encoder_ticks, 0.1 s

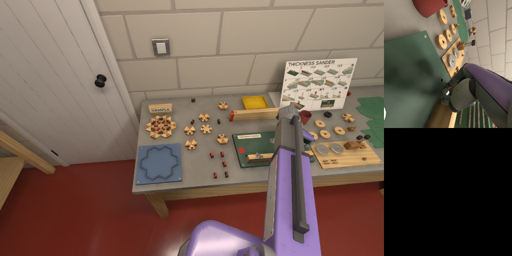R joints 3 79 159 -44 -87 58, 640 -165 47, -47 -17 -87, 41 -91 -4, 0, tips 15 35 121, 16 62 122, 6 34 82, -8 30 75, -17 31 66. Torso joints 699. Base. Camera 27 196 831, 57 20 -80, 33 -94 0
2084,2943,159,1548,1057,2705,0,15,35,121,16,62,122,6,34,82,-8,30,75,-17,31,66,699,0,0,2048

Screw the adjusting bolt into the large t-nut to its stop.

2021,2879,136,1319,1088,2929,1,17,46,117,18,50,119,6,33,78,-8,29,71,-16,30,62,699,0,0,2048
